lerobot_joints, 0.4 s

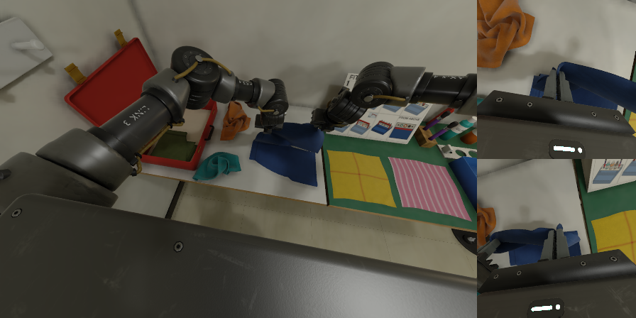R joints 98 31 -113 101 -59 -25 -24, 638 -230 1009, 52 0 -85, 0 -100 0, 4. L joints 89 -9 -118 66 -57 -20 -13, 657 -28 935, 52 0 -85, 0 -100 0, 4. Torso joints 815. Base. Head 10 58. Camera 118 12 1496, 52 9 -85, 17 -98 0
{"right_j1.pos": 98.4, "right_j2.pos": 31.4, "right_j3.pos": -112.6, "right_j4.pos": 100.8, "right_j5.pos": -58.9, "right_j6.pos": -25.4, "right_j7.pos": -23.7, "right_grip.pos": 3, "left_j1.pos": 89.3, "left_j2.pos": -9.1, "left_j3.pos": -117.5, "left_j4.pos": 65.6, "left_j5.pos": -57.1, "left_j6.pos": -20.3, "left_j7.pos": -13.4, "left_grip.pos": 4, "t1.pos": 814.7, "forward.pos": 0.0, "left.pos": 0.0, "turn_left.pos": 0.0, "pan.pos": 10.0, "tilt.pos": 58.1}

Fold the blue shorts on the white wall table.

{"right_j1.pos": 95.9, "right_j2.pos": 34.1, "right_j3.pos": -114.7, "right_j4.pos": 115.3, "right_j5.pos": -60.7, "right_j6.pos": -39.5, "right_j7.pos": -13.7, "right_grip.pos": 1, "left_j1.pos": 88.7, "left_j2.pos": -8.2, "left_j3.pos": -118.0, "left_j4.pos": 75.4, "left_j5.pos": -59.3, "left_j6.pos": -29.9, "left_j7.pos": -5.5, "left_grip.pos": 2, "t1.pos": 813.7, "forward.pos": 0.0, "left.pos": 0.0, "turn_left.pos": 0.0, "pan.pos": 10.0, "tilt.pos": 58.0}
